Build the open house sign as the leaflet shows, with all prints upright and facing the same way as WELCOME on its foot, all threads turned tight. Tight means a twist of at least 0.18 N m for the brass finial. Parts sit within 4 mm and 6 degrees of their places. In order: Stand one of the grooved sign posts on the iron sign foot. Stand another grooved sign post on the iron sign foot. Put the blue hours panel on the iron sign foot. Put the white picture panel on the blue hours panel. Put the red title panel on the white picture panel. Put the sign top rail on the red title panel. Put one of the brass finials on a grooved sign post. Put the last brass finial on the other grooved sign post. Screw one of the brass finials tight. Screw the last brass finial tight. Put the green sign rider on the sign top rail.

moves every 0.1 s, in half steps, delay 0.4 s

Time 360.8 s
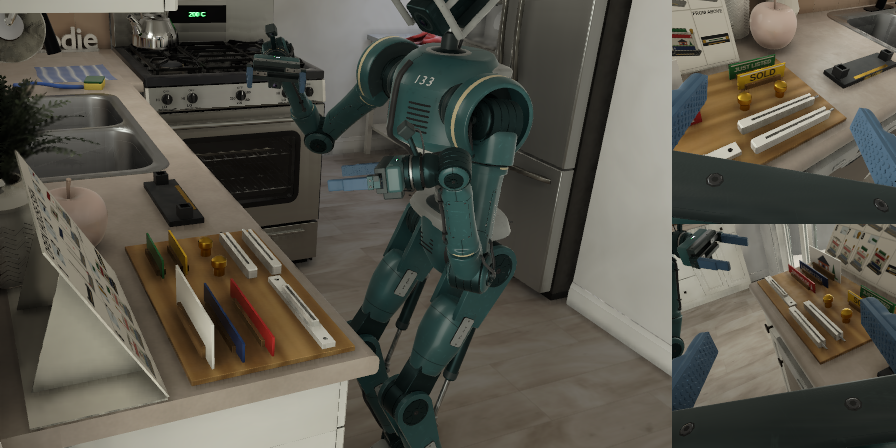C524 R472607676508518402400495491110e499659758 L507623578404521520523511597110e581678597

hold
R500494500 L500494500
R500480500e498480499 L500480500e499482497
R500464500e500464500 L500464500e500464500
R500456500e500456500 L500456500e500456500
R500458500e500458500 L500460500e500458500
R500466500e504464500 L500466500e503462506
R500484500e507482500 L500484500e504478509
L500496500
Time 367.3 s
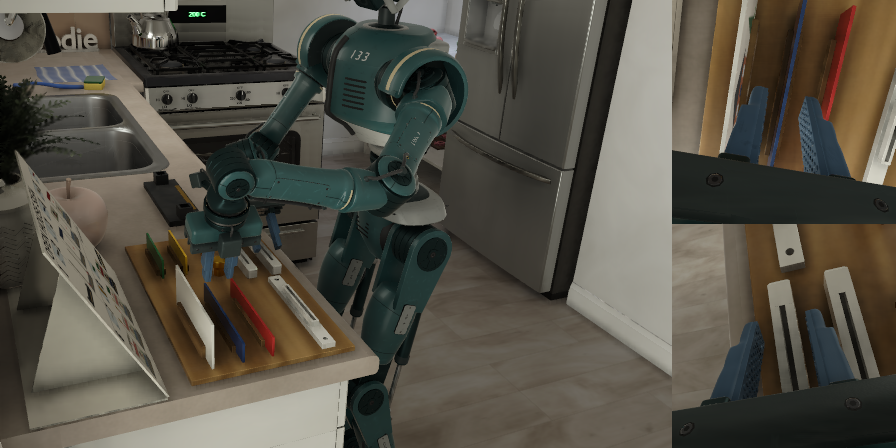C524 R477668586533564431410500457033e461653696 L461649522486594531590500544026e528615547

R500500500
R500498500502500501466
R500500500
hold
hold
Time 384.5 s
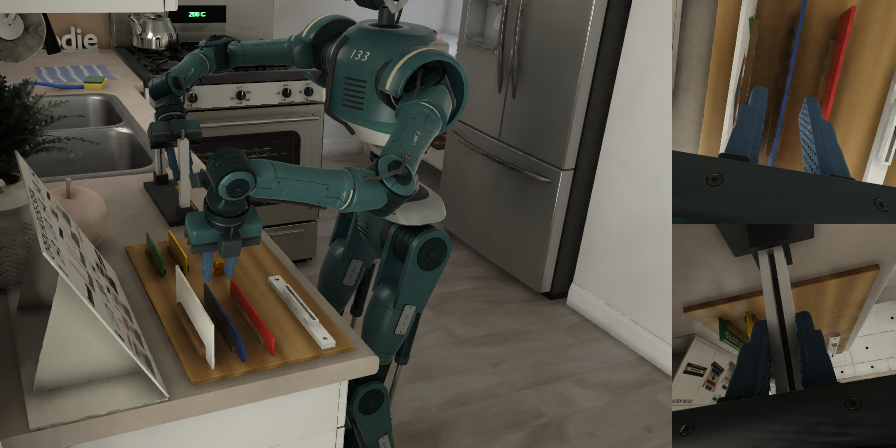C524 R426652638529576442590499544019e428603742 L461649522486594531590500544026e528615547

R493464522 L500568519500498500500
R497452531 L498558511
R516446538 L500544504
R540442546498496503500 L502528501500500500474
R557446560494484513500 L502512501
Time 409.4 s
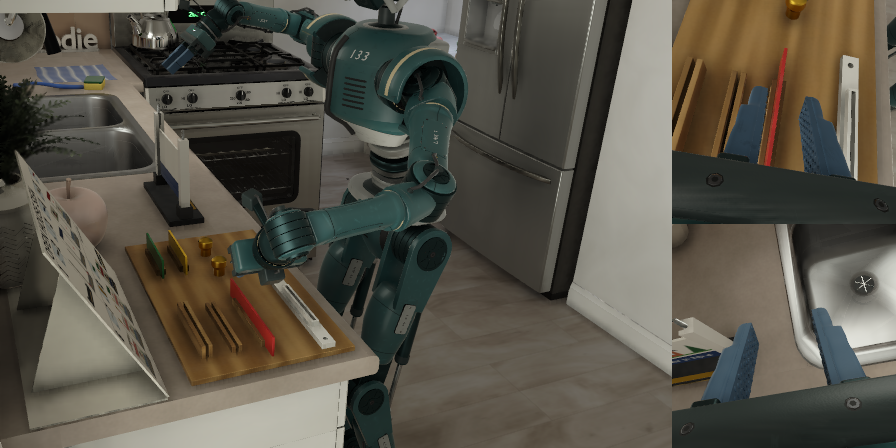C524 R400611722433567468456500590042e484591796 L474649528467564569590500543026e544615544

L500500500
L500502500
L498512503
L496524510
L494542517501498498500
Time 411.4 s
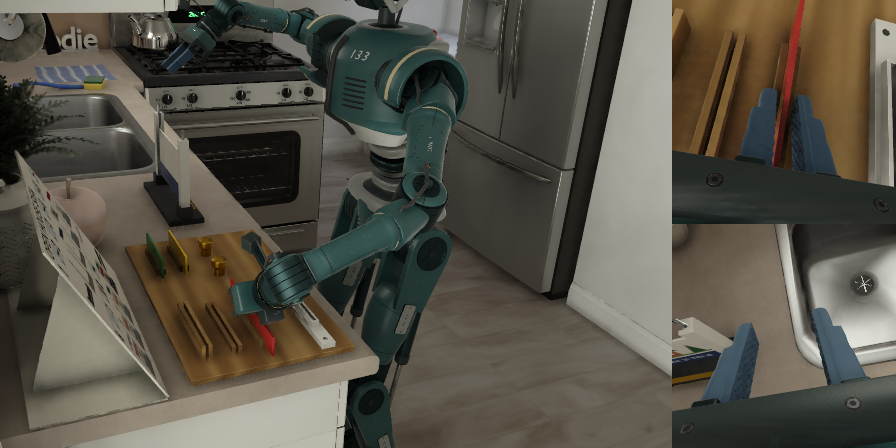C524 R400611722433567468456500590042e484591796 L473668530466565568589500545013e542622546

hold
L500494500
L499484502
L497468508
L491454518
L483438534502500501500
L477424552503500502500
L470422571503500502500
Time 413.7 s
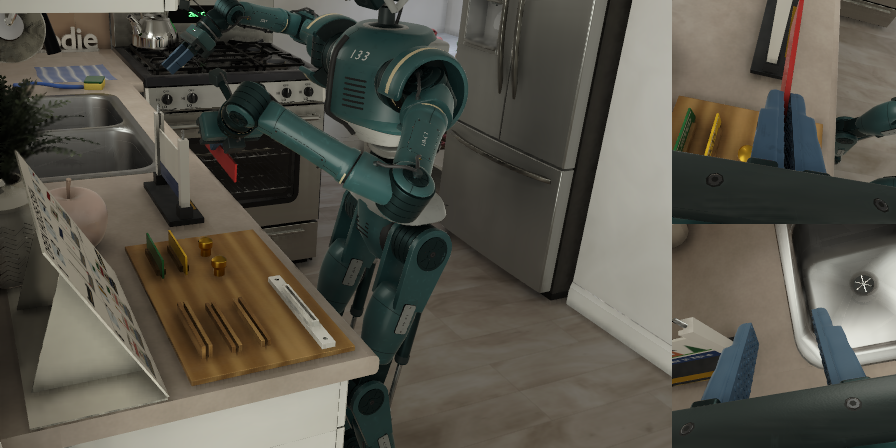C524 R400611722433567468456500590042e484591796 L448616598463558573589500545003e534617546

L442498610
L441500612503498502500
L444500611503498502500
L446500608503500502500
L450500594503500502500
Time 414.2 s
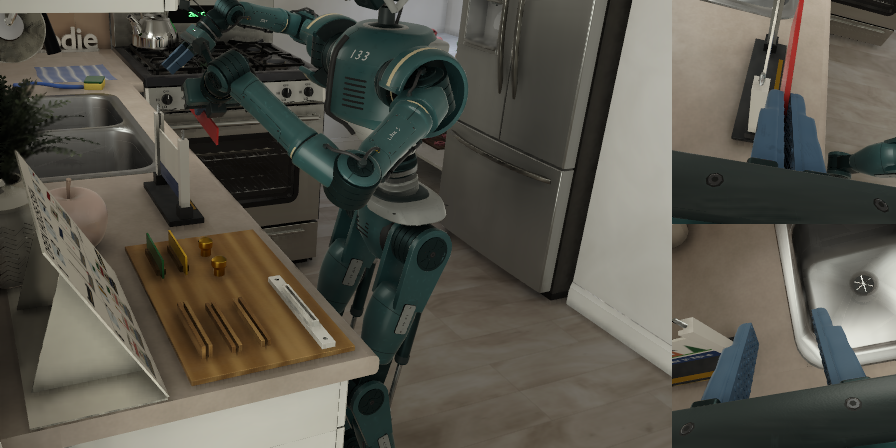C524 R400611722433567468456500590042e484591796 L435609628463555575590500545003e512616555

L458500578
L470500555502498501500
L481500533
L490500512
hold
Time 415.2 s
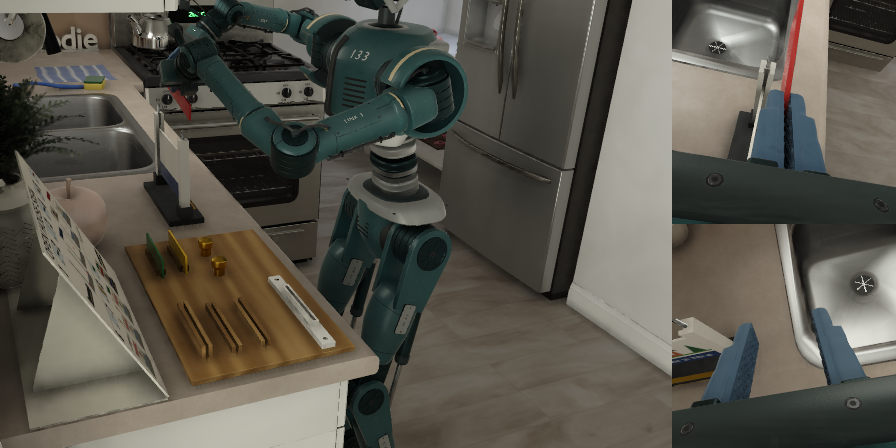C524 R400611722433567468456500590042e484591796 L415609666461552576589500545003e487612580

L493536496
L498534499
L500532500
L501528498496500500500
L501524498494500498500
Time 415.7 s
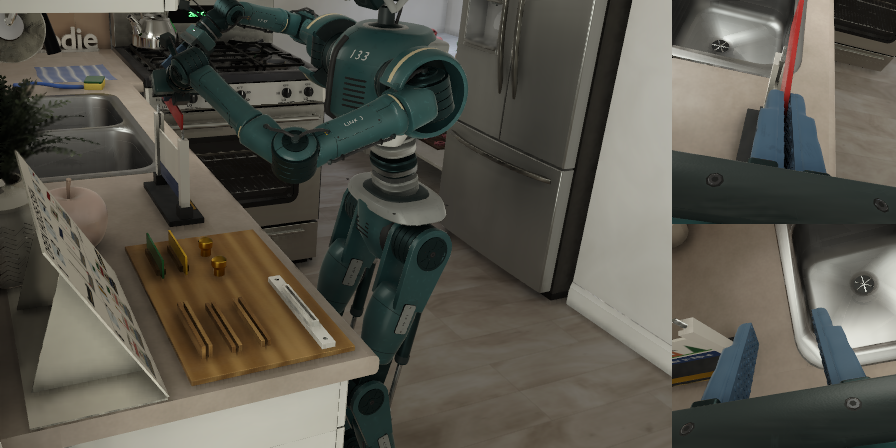C524 R400611722433567468456500590042e484591796 L412614663462551577590500544003e488615580

L500524500490500496500
L499528502488500493500
L499530502485500493500
L499530502487500494500
L499526502492500495500
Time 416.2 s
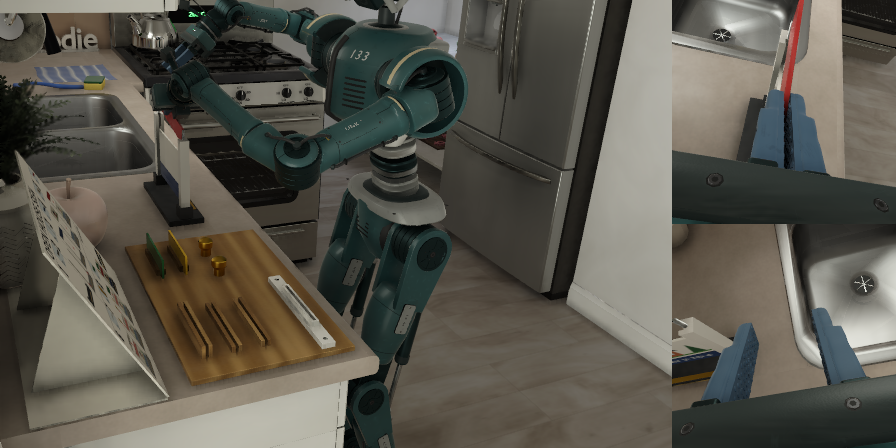C524 R400611722433567468456500590042e484591796 L412622663462554576590500544003e489618580

L499522502
L499520502497500501500
L501518503497500501500
L501510503
hold
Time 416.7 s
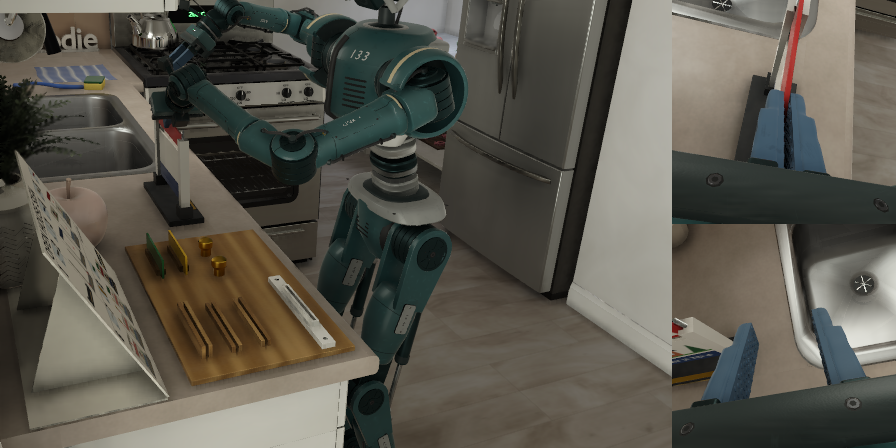C524 R400611722433567468456500590042e484591796 L411630663466563570590500544003e487616582

hold
L498502499501500498523
hold
hold
hold
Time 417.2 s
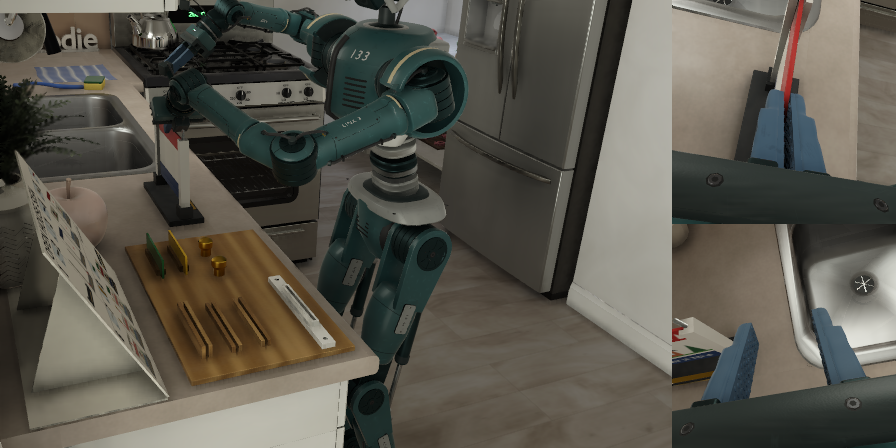C524 R400611722433567468456500590042e484591796 L412632664466564569590501544003e487617583

hold
L501492498
L503482495
L507464485
L513452472
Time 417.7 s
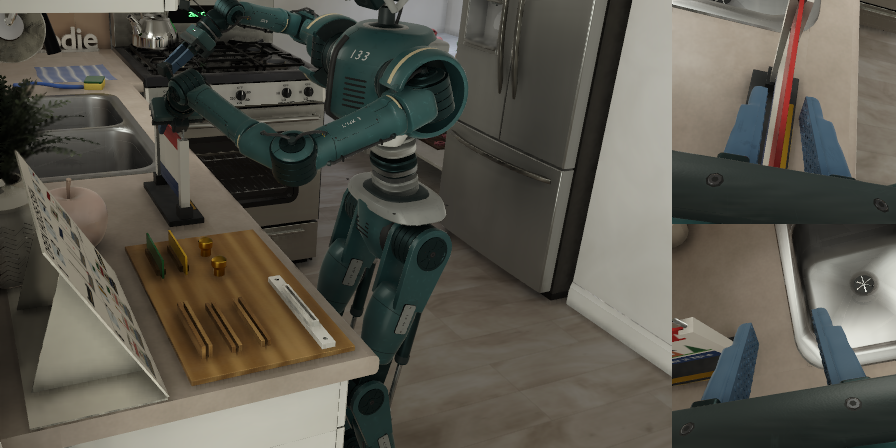C524 R400611722433567468456500590042e484591796 L411633664466564569590500544026e487617583

L523448453
L534450431
L544460412500500500500
L549474399500500500514
L555492393
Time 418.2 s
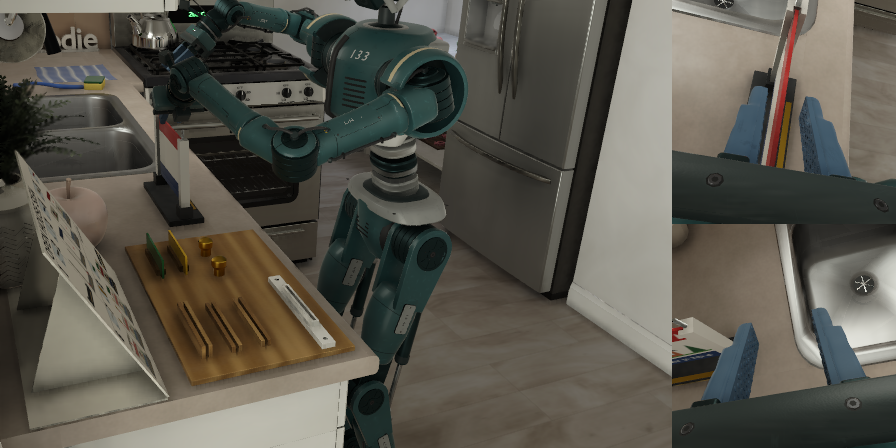C524 R400611722433567468456500590042e484591796 L414624659466564569590500544026e488614580

L560504394
L563516396
L567526398
L570534400
L569538402
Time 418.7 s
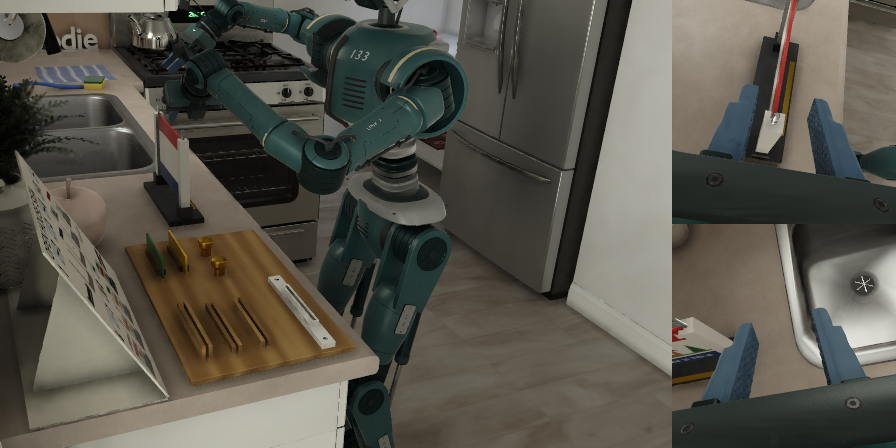C524 R400611722433567468456500590042e484591796 L425617637465564569589500545039e501613562

L570538400
L570538400
L569538402
L572538401
L570538400501502498500
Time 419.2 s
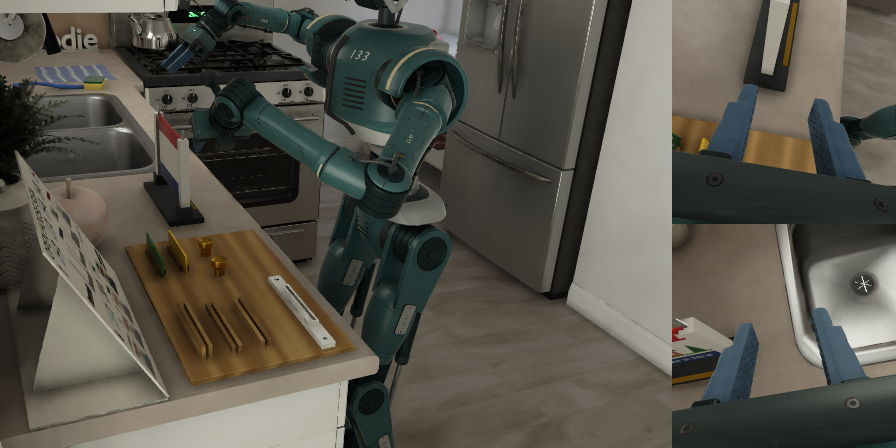C524 R400611722433567468456500590042e484591796 L445624607465564569589500545040e527617548

L570540400
L571538403
L571536403
L569538402
L569538402
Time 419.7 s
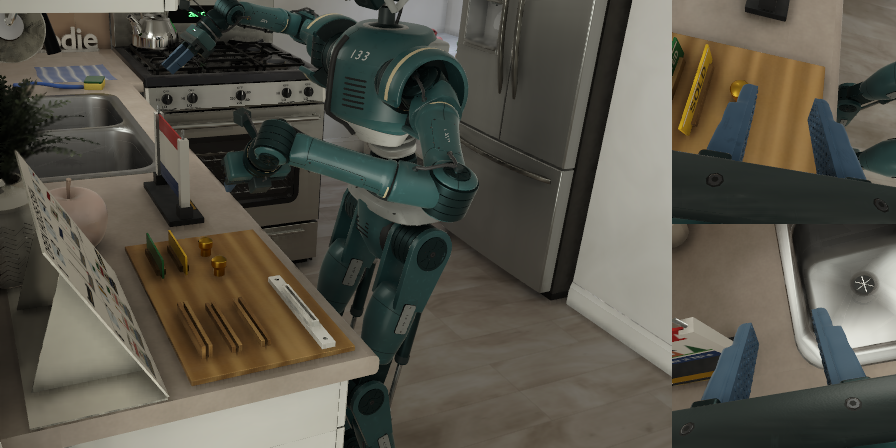C524 R400611722433567468456500590042e484591796 L465634580466564569590500544040e554614543

L568538403
L569536406
L562532416
L550526432
L533520452
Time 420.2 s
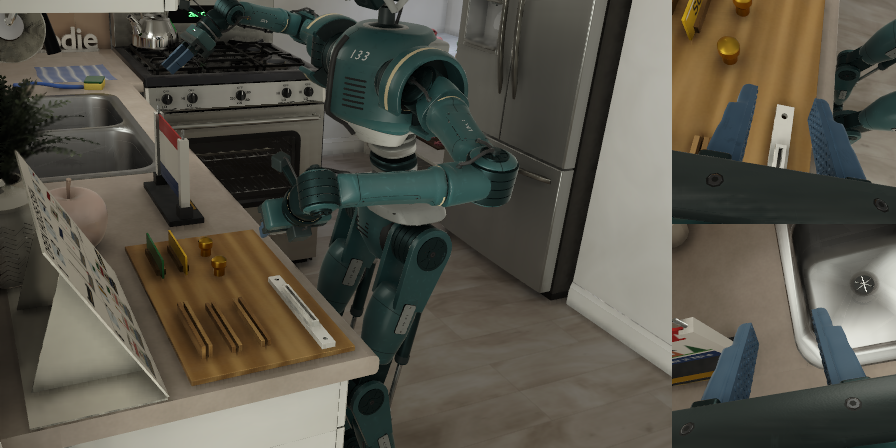C524 R400611722433567468456500590042e484591796 L484643553466564569590500544040e570607543

L519514470
L509506486
hold
hold
L498510503
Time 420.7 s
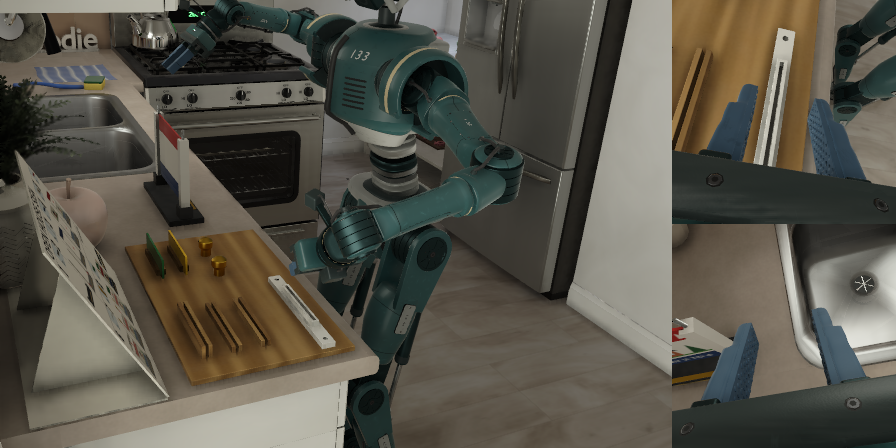C524 R400611722433567468456500590042e484591796 L497650535466564569590500544040e573606544

L495520508
L491536518e498500499
L487550525e499506502
L487558525e497520505
L488564523500498500500
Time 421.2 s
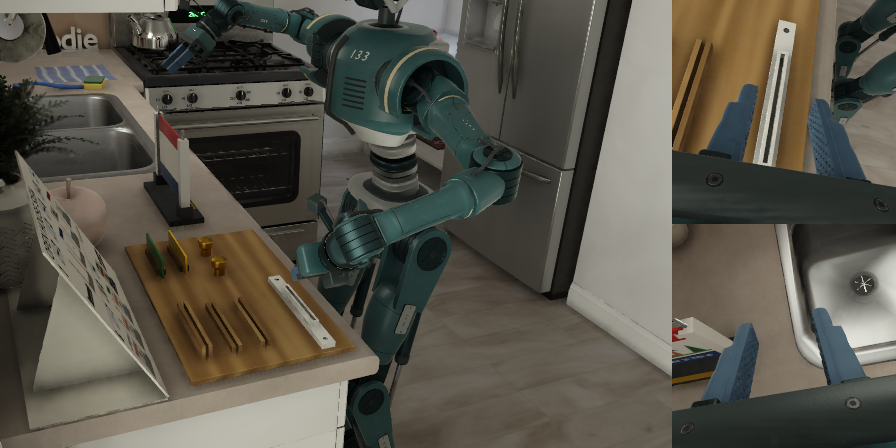C524 R400611722433567468456500590042e484591796 L498652534467564569590500544040e572606544

L492558516
L495546511
L497532505497500501500
L499520502
hold
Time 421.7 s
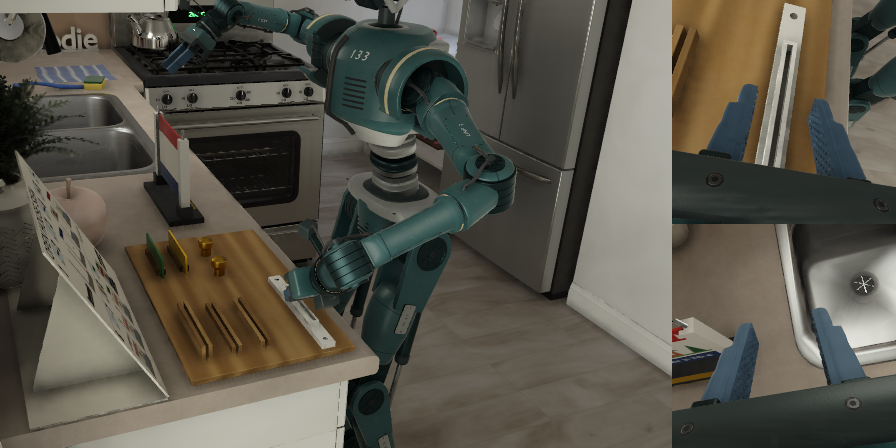C524 R400611722433567468456500590042e484591796 L495666540466564569590499544040e571610544

hold
L500502500500500500460
hold
hold
hold
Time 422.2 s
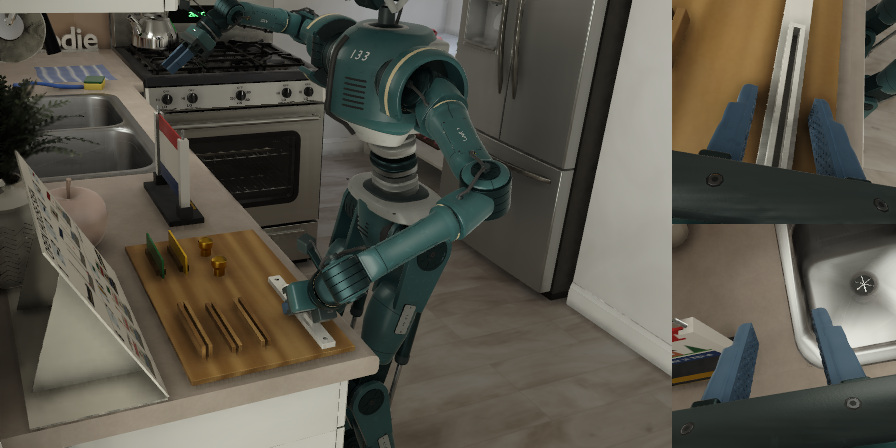C524 R400611722433567468456500590042e484591796 L494672541466565568590500544040e570614545

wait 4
L500496500
L499486502
L496468507
L489454514
L478438531
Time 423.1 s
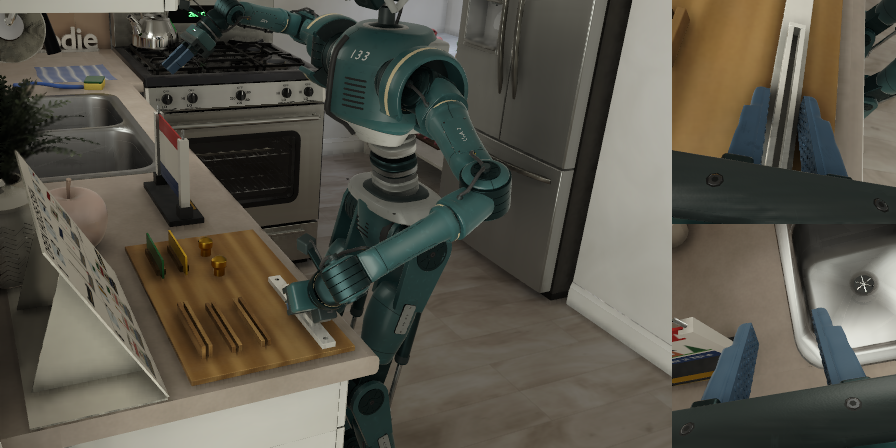C524 R400611722433567468456500590042e484591796 L494672541466565568590500544023e570614545

L468428546
L457422561
L450424572
L442426581
L438432584
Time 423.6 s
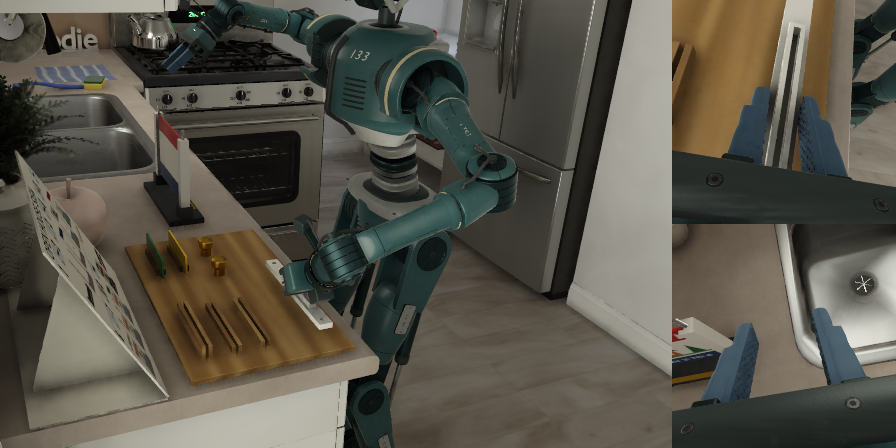C524 R400611722433567468456500590042e484591796 L492663545466565568590500544023e572609544

L435436584
L433438588
L433438588
L434440586
L433440588
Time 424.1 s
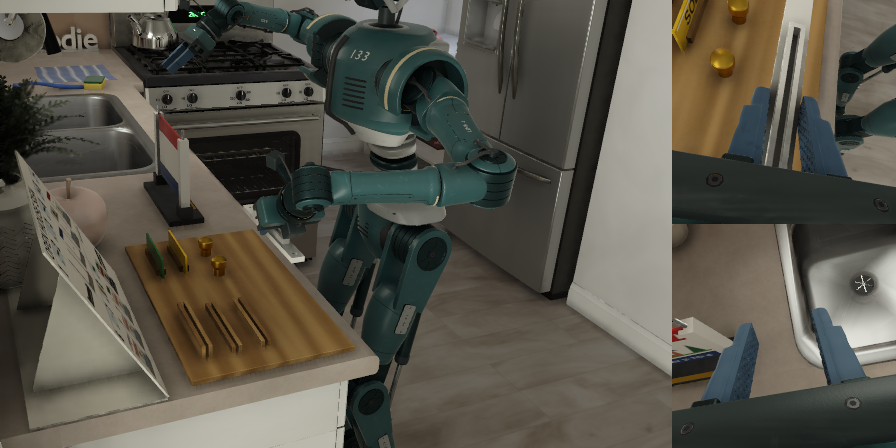C524 R400611722433567468456500590042e484591796 L477643565466565568590500544023e569608543

L433440588
L434444591
L437452593
L438464598501498498500
L439474604
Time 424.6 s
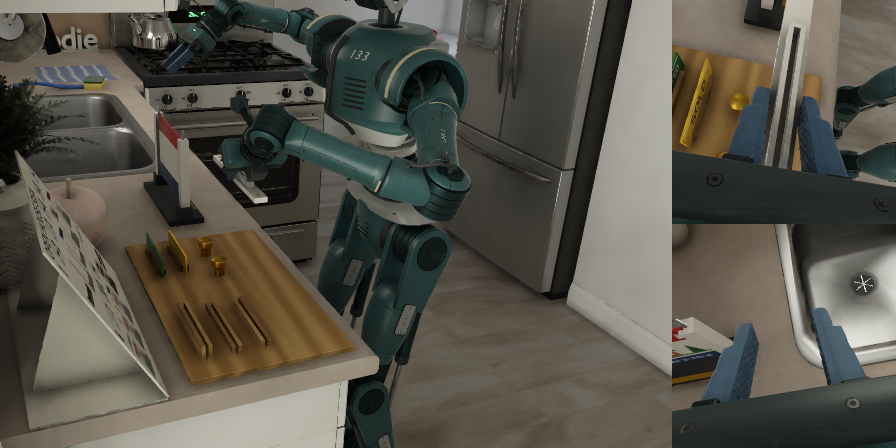C524 R400611722433567468456500590042e484591796 L461628586466565568590500544023e548615543

L442486608
L445496610
L446498612
L445500614
L445500610
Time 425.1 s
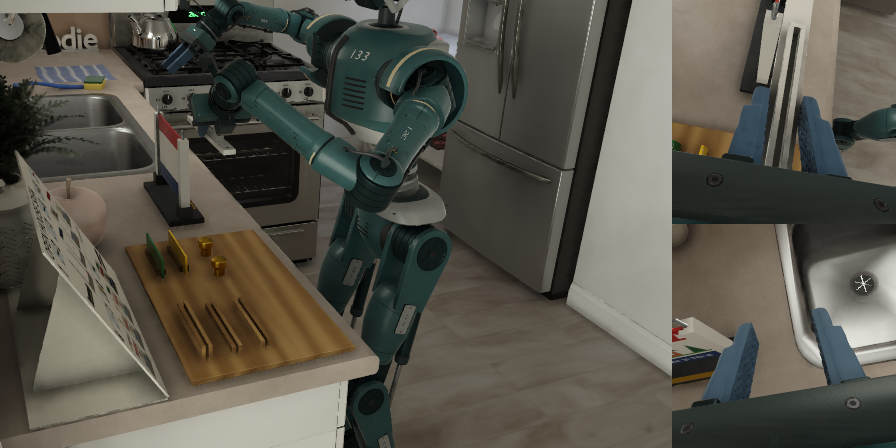C524 R400611722433567468456500590042e484591796 L441615615466565568589499545023e520614550

L446500608
L454500596
L462502575
L473502551
L483500532
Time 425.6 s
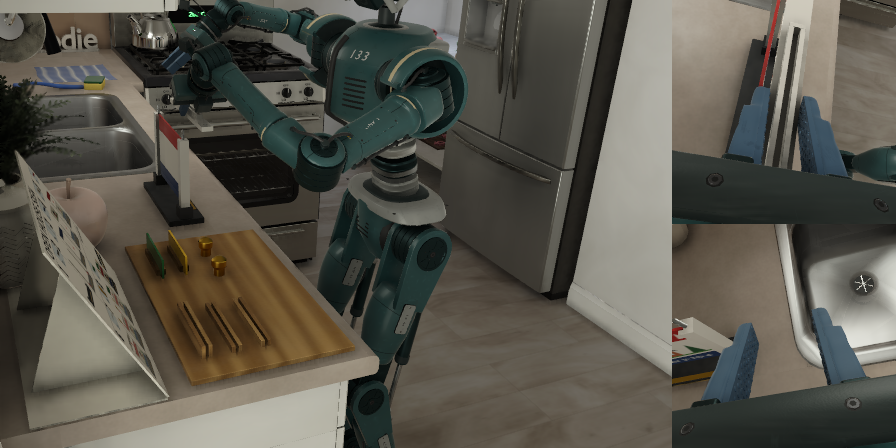C524 R400611722433567468456500590042e484591796 L426615645466565568589499545023e497612566

L491500514
hold
hold
hold
L500500500
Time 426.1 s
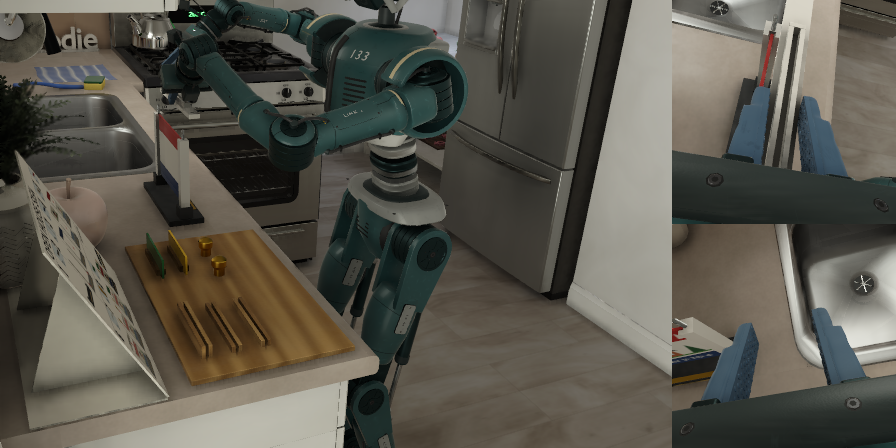C524 R400611722433567468456500590042e484591796 L417615664466565568589499545023e486609580

L498502499
L494506498
L489512495
L484520492
L484524492
L486526496
